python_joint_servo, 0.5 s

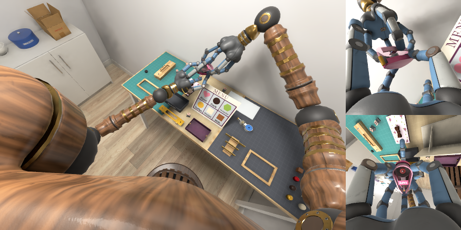R joints 28 63 -62 91 89 -95 -130, 695 14 280, -17 54 -82, -98 -14 11, 61, tips 0 -42 178, 38 0 178, 1 39 178, -40 -1 178. L joints 81 35 -111 114 -13 7 116, 687 36 253, 69 -69 23, -61 -72 -33, 46, tips 0 33 177, 129 0 171, 0 -33 178, -127 0 172. Torso joints 417. Camera 98 21 790, 44 15 -88, 32 -95 0
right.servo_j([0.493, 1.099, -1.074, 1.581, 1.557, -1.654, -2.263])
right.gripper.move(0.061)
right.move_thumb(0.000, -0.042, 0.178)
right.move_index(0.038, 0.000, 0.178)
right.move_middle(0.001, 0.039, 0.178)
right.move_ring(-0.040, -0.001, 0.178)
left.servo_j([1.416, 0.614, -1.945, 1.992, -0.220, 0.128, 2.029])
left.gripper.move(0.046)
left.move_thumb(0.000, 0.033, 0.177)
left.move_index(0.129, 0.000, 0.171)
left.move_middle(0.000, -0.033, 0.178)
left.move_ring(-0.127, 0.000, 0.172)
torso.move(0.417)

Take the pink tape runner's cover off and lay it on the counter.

right.servo_j([0.498, 1.117, -1.055, 1.576, 1.575, -1.677, -2.263])
right.gripper.move(0.046)
right.move_thumb(0.001, -0.018, 0.167)
right.move_index(0.006, -0.005, 0.162)
right.move_middle(-0.006, 0.007, 0.162)
right.move_ring(-0.006, 0.003, 0.160)
left.servo_j([1.415, 0.614, -1.945, 1.993, -0.220, 0.127, 2.029])
left.gripper.move(0.031)
left.move_thumb(0.000, 0.000, 0.158)
left.move_index(0.130, 0.000, 0.171)
left.move_middle(0.000, 0.014, 0.145)
left.move_ring(-0.129, 0.000, 0.171)
